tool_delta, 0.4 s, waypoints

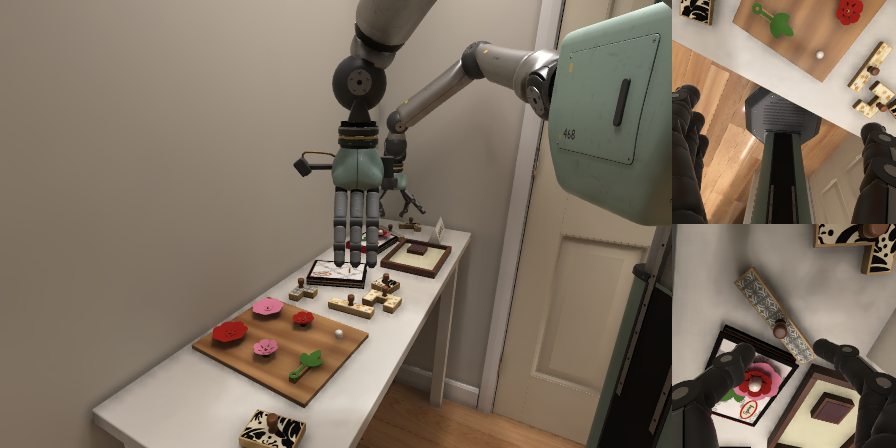R 199 375 1236, 1 100 0, 100 -1 -5, 48, tips 0 -34 145, 23 102 129, 0 32 147, -23 103 129. L 33 211 554, 0 100 0, 7 0 100, 126, tips 0 76 145, 23 -74 147, 0 -74 147, -23 -74 147. Base. Camera 462, 0 32 95, 100 0 0

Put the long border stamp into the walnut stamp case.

R499498524500501500485t500509500i500500500m500491500r500500499 L500500500 B500500500
